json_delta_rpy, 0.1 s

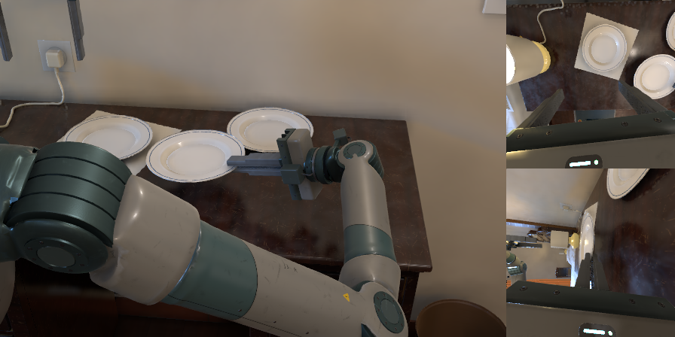R 608 -334 75, 33 90 -28, -10 -26 -96, 4. L 669 42 266, 0 0 -100, 12 -99 0, 128. Camera -410 -477 778, 82 9 -57, 11 -99 0

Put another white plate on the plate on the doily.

{"right": {"position": {"x": 7.4, "y": 17.0, "z": 5.7}, "rotation": {"roll": -0.6, "pitch": 0.0, "yaw": -1.7}, "grip": 0.00}}
